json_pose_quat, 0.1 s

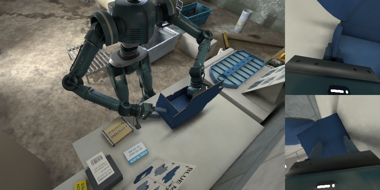R 498 -149 66, 50 81 -31, -29 -18 -94, 68. L 551 113 28, 41 -1 -91, -7 -100 -1, 9. Base. Camera 803 -549 802, -49 41 -77, 60 80 4
{"right": {"position": [0.498, -0.149, 0.066], "rotation": [0.576, -0.759, 0.278, -0.118], "gripper": 0.068}, "left": {"position": [0.551, 0.113, 0.028], "rotation": [0.000, -0.978, 0.034, -0.208], "gripper": 0.009}, "base": [0.000, 0.000, 0.000]}

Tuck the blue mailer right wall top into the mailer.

{"right": {"position": [0.499, -0.149, 0.065], "rotation": [0.575, -0.760, 0.279, -0.117]}, "left": {"position": [0.551, 0.113, 0.020], "rotation": [0.004, -0.974, 0.038, -0.222], "gripper": 0.000}}
